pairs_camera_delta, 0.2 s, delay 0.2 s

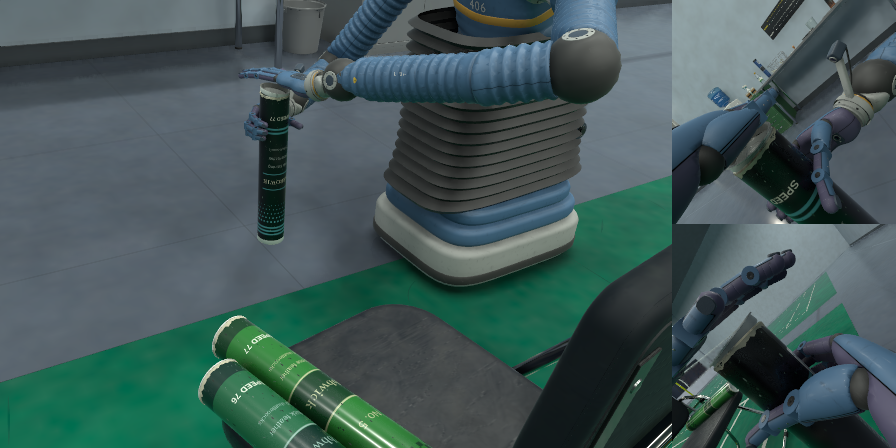R -125 -226 1531, 38 48 -79, -92 13 -36, 66, tips 14 2 145, 23 84 143, 5 84 143, -11 86 139. L -128 -250 1531, -42 58 70, 64 73 -22, 32, tips 62 -120 83, 27 -161 111, 4 -172 118, -18 -162 112. Camera 1080, 7 -86 -50

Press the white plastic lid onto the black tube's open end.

R: position x=+0 y=+0 z=+0 grip=-16 thumb thumb_x=+2 thumb_y=+31 thumb_z=+1 index index_x=-2 index_y=-24 index_z=-5 middle middle_x=+0 middle_y=-10 middle_z=-2 ring ring_x=+0 ring_y=-5 ring_z=-1 | L: position x=-2 y=+13 z=+9 rotation rx=-0.5 ry=-0.2 rz=+0.3 grip=+1 thumb thumb_x=+0 thumb_y=+0 thumb_z=+0 index index_x=+0 index_y=+0 index_z=+0 middle middle_x=+0 middle_y=+0 middle_z=+0 ring ring_x=+0 ring_y=+0 ring_z=+0
